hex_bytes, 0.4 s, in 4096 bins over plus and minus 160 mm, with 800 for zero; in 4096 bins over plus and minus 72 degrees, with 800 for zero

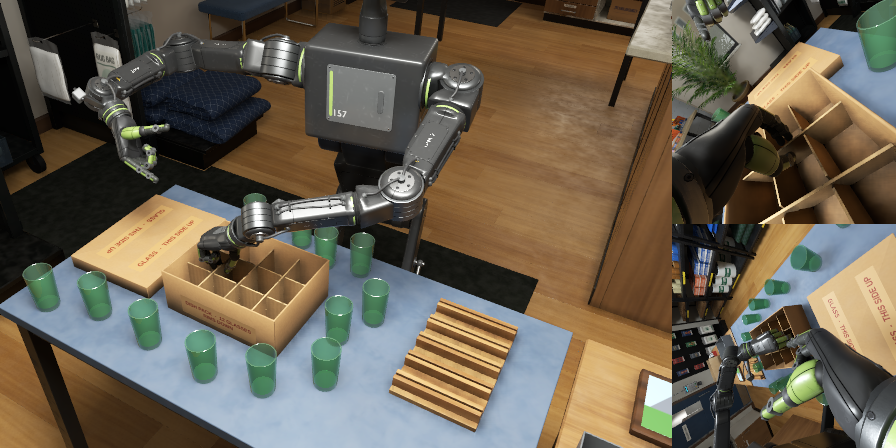R -375 687 1173, 94 0 -34, -19 82 -54, 72, tips 15 -12 123, 15 106 124, 6 43 74, -10 40 66, -22 39 59. L -232 900 1043, -11 99 2, 83 10 -55, 17, tips 15 -31 124, 24 -62 125, 6 -62 125, -10 -40 66, -22 -39 59. Base. Camera 981, 2 60 80, 100 -3 0

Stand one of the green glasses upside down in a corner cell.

8008008008008008003F88008008008008008008008008008008008008008008007ED7C35D0800800800AC78018998007F976D800800759800800800800800800800800800800
